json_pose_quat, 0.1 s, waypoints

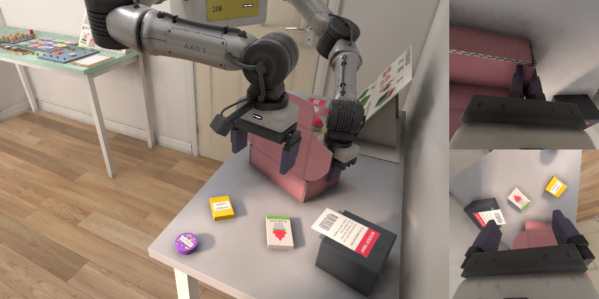R 632 -313 1039, 0 0 -100, -95 -30 0, 94. L 598 -35 852, 0 0 -100, 100 4 0, 9. Base. Camera 985 -632 1352, -70 46 -54, 55 83 0
{"right": {"position": [0.632, -0.313, 1.039], "rotation": [0.002, 0.806, -0.592, -0.001], "gripper": 0.094}, "left": {"position": [0.598, -0.035, 0.852], "rotation": [0.001, -0.692, -0.722, 0.001], "gripper": 0.009}, "base": [0.000, 0.000, 0.000]}

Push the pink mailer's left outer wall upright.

{"left": {"position": [0.587, -0.012, 0.852], "rotation": [0.000, -0.609, -0.793, 0.001], "gripper": 0.000}}
